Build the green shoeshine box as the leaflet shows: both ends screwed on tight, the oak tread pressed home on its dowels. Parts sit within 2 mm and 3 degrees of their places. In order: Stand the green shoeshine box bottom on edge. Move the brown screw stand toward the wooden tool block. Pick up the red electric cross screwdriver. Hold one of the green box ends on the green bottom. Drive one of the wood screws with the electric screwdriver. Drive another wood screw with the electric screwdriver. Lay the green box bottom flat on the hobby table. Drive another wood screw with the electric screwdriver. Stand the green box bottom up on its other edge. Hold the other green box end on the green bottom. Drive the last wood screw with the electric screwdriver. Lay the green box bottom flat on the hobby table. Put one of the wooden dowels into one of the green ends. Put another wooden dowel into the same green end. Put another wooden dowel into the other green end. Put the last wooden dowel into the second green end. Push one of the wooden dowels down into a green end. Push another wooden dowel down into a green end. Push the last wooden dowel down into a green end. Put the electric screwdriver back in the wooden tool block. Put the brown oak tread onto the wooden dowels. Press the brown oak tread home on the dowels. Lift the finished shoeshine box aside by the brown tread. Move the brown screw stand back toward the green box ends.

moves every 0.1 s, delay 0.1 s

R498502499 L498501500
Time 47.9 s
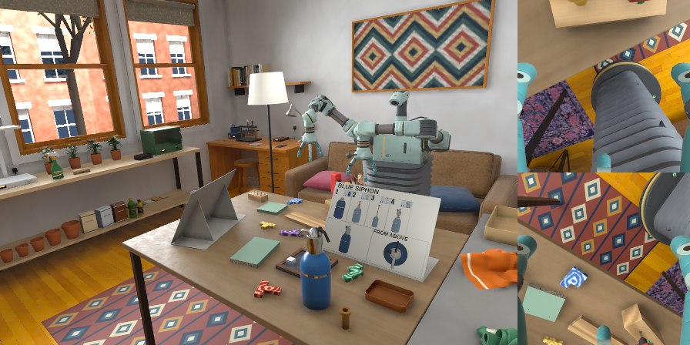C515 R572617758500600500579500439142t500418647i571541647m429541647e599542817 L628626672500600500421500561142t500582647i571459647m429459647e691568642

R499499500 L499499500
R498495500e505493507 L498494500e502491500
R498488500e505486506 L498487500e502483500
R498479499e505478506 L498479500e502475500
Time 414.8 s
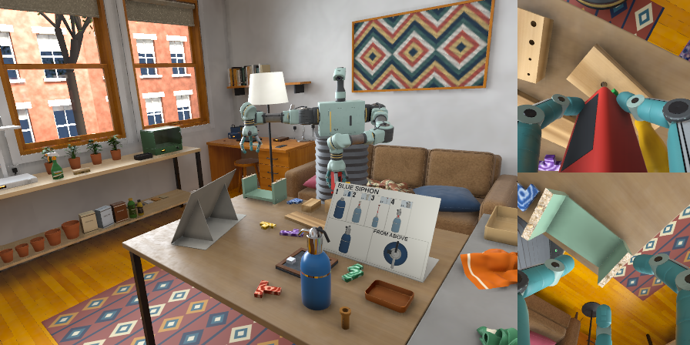C515 R483598746500600500413500549070t500457646i537521647m463522647e483558811 L593641671500600504598499520038t500524644i518479644m470497644e659578688

Lt500490496i487509494m517506494
Lt500501500i501500500m500500501
L499502499t500502500i501499500m499499500
Lt500502499i502499499m498499499
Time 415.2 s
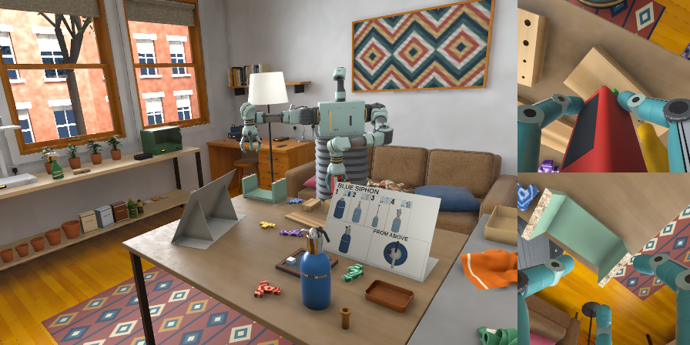C515 R483598746500600500413500549070t500457646i537521647m463522647e483558811 L593644671500600504598500520041t500525645i519478645m469497645e659580688

Lt500503499i502498499m498498499
Lt500513501i513497501m493489501
Lt500513502i514500502m494484502
Li511502501m497487501
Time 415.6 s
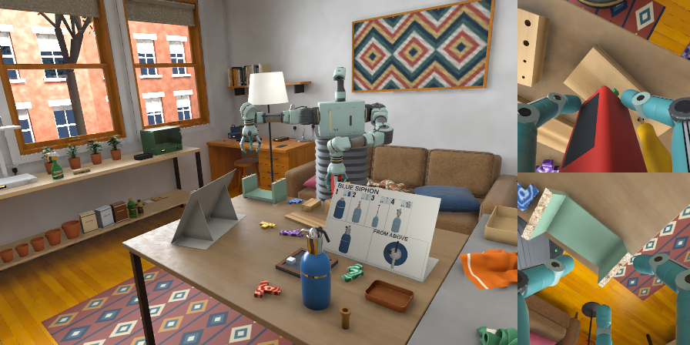C515 R483598746500600500413500549070t500457646i537521647m463522647e483558811 L593644672500600504598500520056t500535645i527476646m464490646e659579688

Lt500504501i506502501
Lm501497500
Lt500501500
Lt500501500i501501500
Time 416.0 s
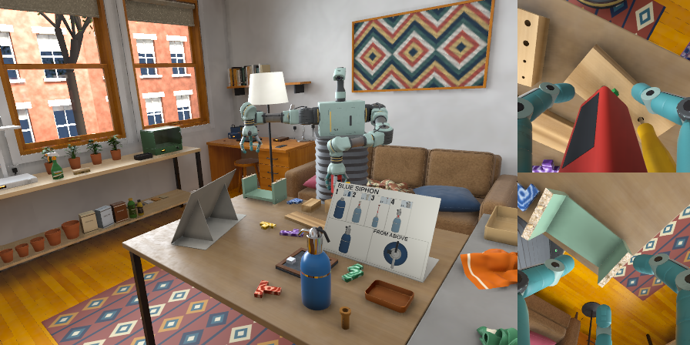C515 R483598746500600500413500549070t500457646i537521647m463522647e483558811 L593644672500600504598500520068t500542647i536479647m463479646e659579688

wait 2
R503505494500503500500t500491500i507504500m493504500 L498493498
R507509487500506500500t500483500i515509500m485508500 L498482498
R514515478500511500500t500477500i521512500m479512500 L498465498501500500500
R518519471500515500500t500476500i523513500m477513500 L498453498
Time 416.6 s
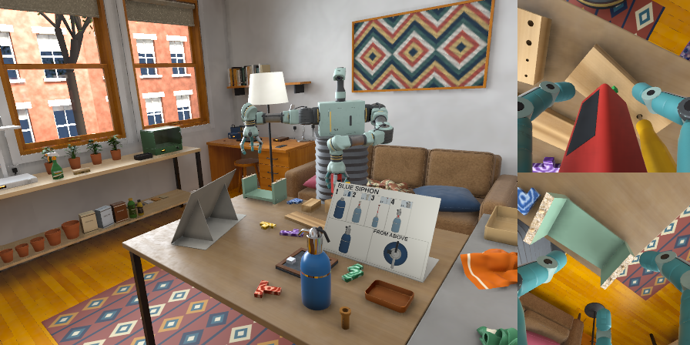C515 R485600743500600500416500554101t500441647i550529647m450529647e482558808 L593639671500600504598500520068t500542647i536479647m463479646e659576688

R521522467500518500500t500477500i523513498m477514498 L498446498
R522523465500519500500t500480497i518511496m482511496 L499444498
R522523465500519500500t500487496 L502444499
R523523465500519500500t500493497 L509447501
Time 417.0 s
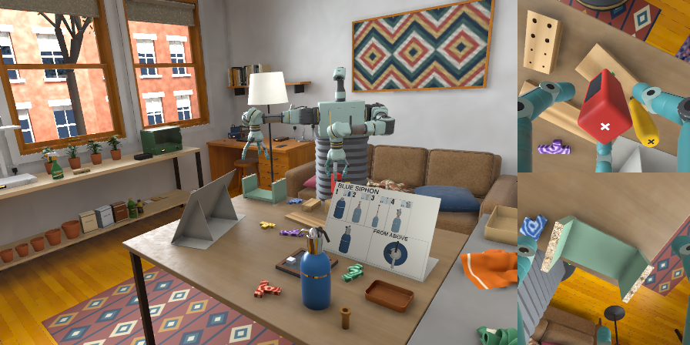C515 R493607732500600501429499570142t500415645i574543644m426543644e480558798 L593620671499600505598500520068t500542647i537479647m463479646e660564686

R523523465499519500500i502501499 L526460505
R523523465499519500500 L544476510
R523523465499519500500 L558488513500500499500
R523523465500519499500 L564493515e570501496
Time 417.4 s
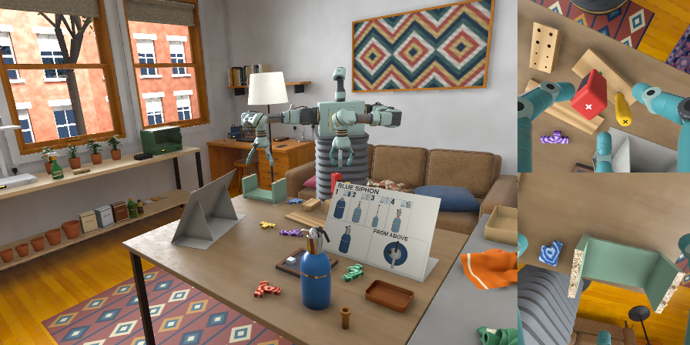C515 R501614721500600500446499584142t500411643i576544644m424544644e480558785 L605609674499600504598500520068t500542647i537479647m463479646e673557684

R523523465500518499500 L566495516
R522524465500518500500e502501465 L566497516
R523523465499518500500e503501464 L566496516500499499500
R523523465499519500500e506501464 L566496516
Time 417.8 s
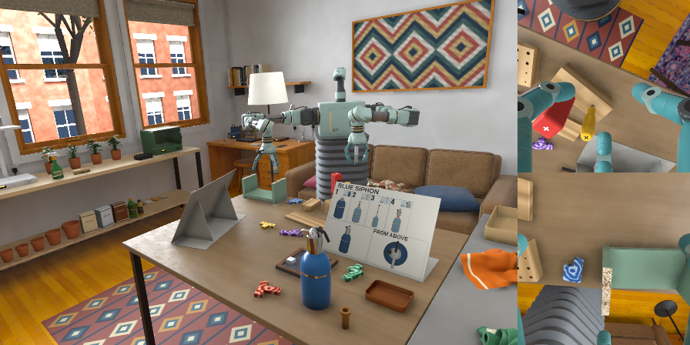C515 R509621710500600501465499594142t500411643i576544644m424544644e481558772 L627607680500600504598500520068t500542647i537479647m463479646e695558685

R523523465499519500500 L566497516500500500500
R522523465500519500500 L566496516
R522523464500519500500 L566496516
R522523464500519500500 L566496516500500499500
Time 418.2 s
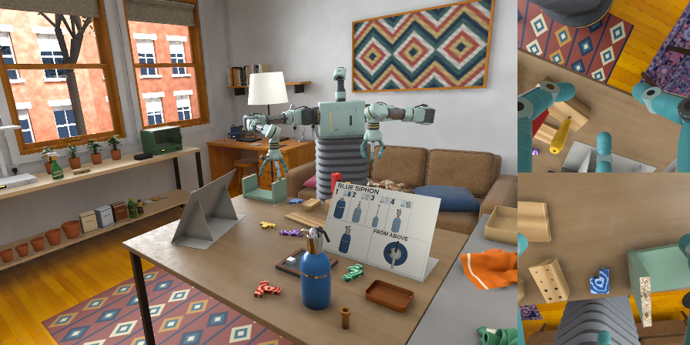C515 R516628700500600501483499599142t500411643i576544644m424544644e483560762 L647606686499600503598500520068t500542647i537479647m463479646e712558690

R523524464499519500500 L566496516
R523524465499519500500 L566495516
R523524465499518500500 L566495516
R523523465500518500500 L566495516
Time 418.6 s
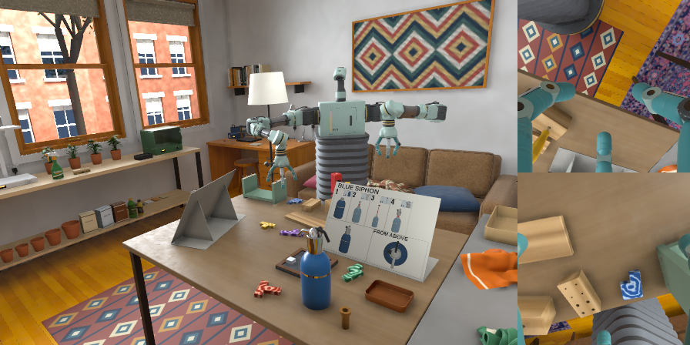C515 R525636688500600500508500600142t500411643i576544644m424544644e490566745 L672604693500600502598500520068t500542647i537479647m463479646e738556705

R523523465500518500500 L566496516
R523523465500519500500 L566496516500500499500
R522523465499519500500 L566496516
R522523465499519500500 L566495516
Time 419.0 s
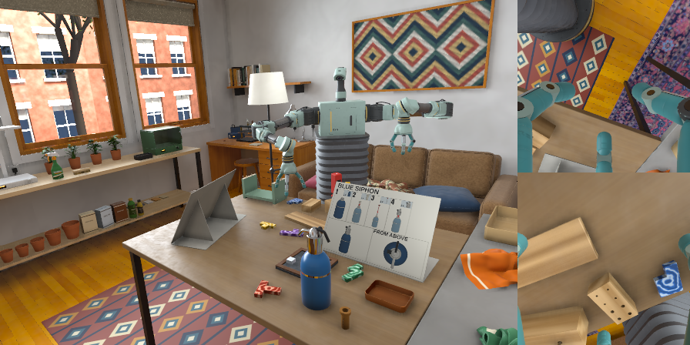C515 R534643677500600501529500596142t500411643i576544644m424544644e498571734 L694602699500600502598500520068t500542647i537479647m463479646e755555725

R522524465499518500500 L566495516
R523524465500518500500 L566495516
R523523464500519500500 L566496516500500499500
R523523464500519500500 L566495516499500499500
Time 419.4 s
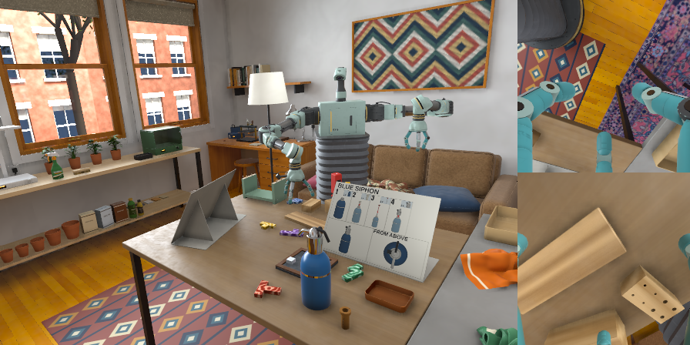C515 R542650666500600501548500588142t500411643i576544644m424544644e508577724 L716600705500600502598500520068t500542647i537479647m463479646e766555747

R523523464499519500500 L566495516
R523524465499518500500 L566495516
R523524465499519500500 L566496516
R522523465500518500500 L564496516e506505557
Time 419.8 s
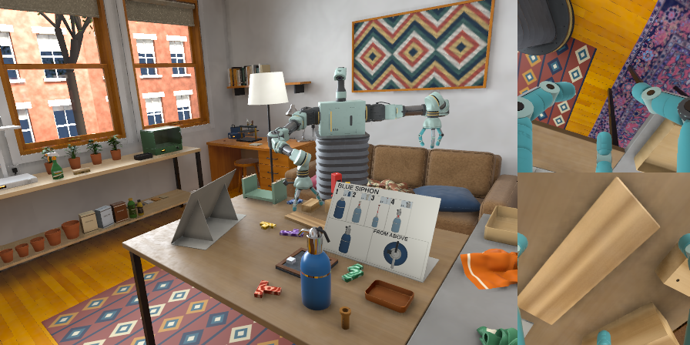C515 R550657655500600500566500575142t500411643i576544644m424544644e521583715 L738599711500600501598500520068t500542647i537479647m463479646e770557767

R519520469500516500500 L555496514e503504547
R514516475500512500500 L543497510e502504537
R508511484 L526498506
hold
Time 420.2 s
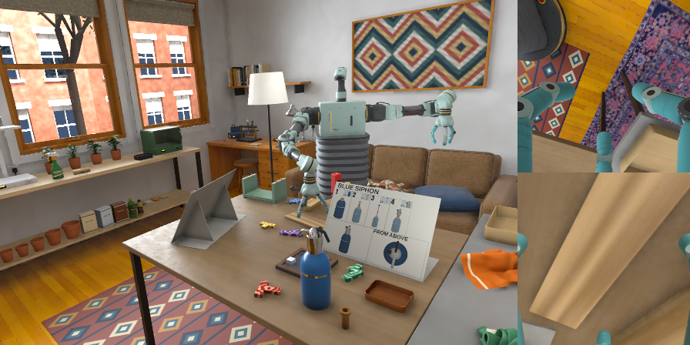C515 R556662647500600500576500565142t500411643i576544644m424544644e532586710 L754598715500600501598500520068t500542647i537479647m463479646e770558776

R500504496499501500500
hold
hold
hold
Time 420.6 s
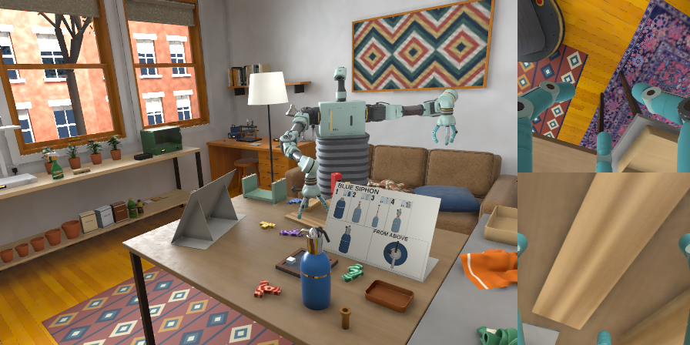C515 R556663646500600500577500563142t500411643i576544644m424544644e534587709 L755597716501600501598499520068t500542647i537479647m463479646e770558778

R500512501501501500500
R501522504
R501532504
R499533502500501500500
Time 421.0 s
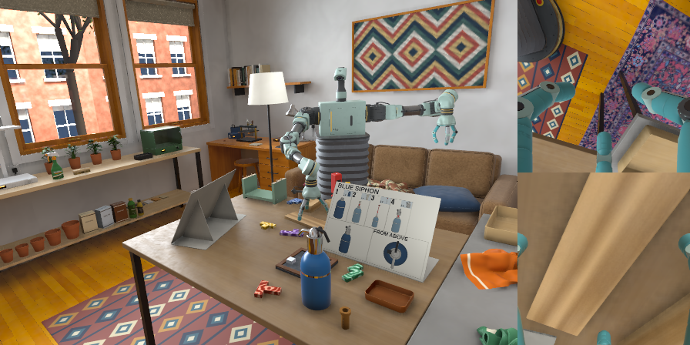C515 R557668648500600500578500563142t500411643i576544644m424544644e535590709 L755598716501600501598499520068t500542647i537479647m463479646e770558778

R499526500
R499515498
hold
Rt500508503i496498502m503498502 L499500499
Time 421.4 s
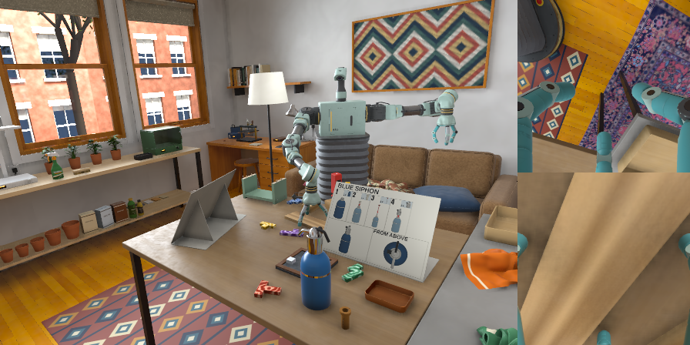C515 R557674648500600500578500562142t500411643i576544644m424544644e537594710 L755598716501600501598499520068t500542647i537479647m463479646e770558778

Rt500509504i496497503m504497503
Rt500507503
Rt500501501i497498502m504497502
Ri495497501m505497501
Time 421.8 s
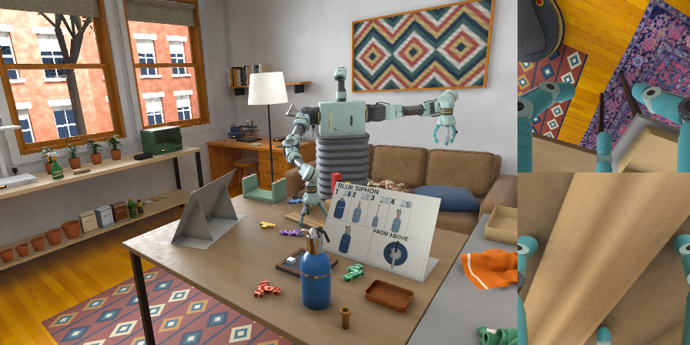C515 R557674648500600500578500562142t500420647i572541646m428541646e537594710 L755597716501600501598499520068t500542647i537479647m463479646e770558778

Rt500501499i495497500
Rt500503500i496498500m504498500
Rt500505500i496498500m504498500
Rt500505500i496498500m504498500
Rt500504500i496498500m504498500
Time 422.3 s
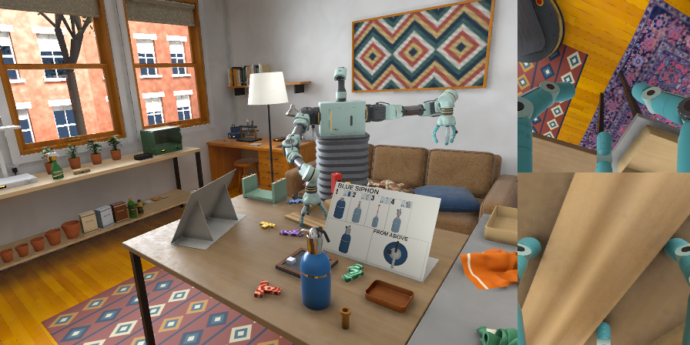C515 R557674648500600500578500562133t500424647i564537647m436537647e537594710 L755597716501600501598499520068t500542647i537479647m463479646e770558778

Rt500503500i497498500m503498500
Rt500503500i497498500m503498500
Rt500503500i497498500m503498500
Rt500503500i497498500m503498500
Rt500499500i497498500m503498500
Ri496498500m503498500
